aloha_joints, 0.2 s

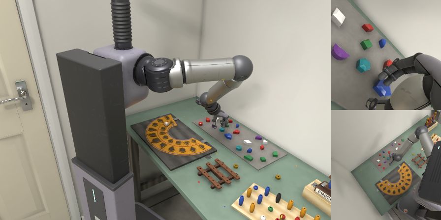R joints 101 48 33 113 31 57 -54, 462 -224 826, 0 0 -100, 88 -48 0, 31, tips 13 18 104, 20 61 105, 5 61 105, -9 34 55. Torso joints 832. Base. Camera -570 -684 1527, 69 54 -49, 62 -78 1
[1.770, 0.834, 0.583, 1.969, 0.539, 0.999, -0.943, 0.38, 0.013, 0.018, 0.104, 0.020, 0.061, 0.105, 0.005, 0.061, 0.105, -0.009, 0.034, 0.055, 0.832, 0.000, 0.000, 0.000]

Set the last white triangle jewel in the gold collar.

[1.750, 0.849, 0.619, 1.780, 0.751, 1.028, -0.907, 0.39, 0.013, 0.017, 0.104, 0.019, 0.061, 0.105, 0.005, 0.061, 0.105, -0.009, 0.034, 0.055, 0.833, 0.000, 0.000, 0.000]
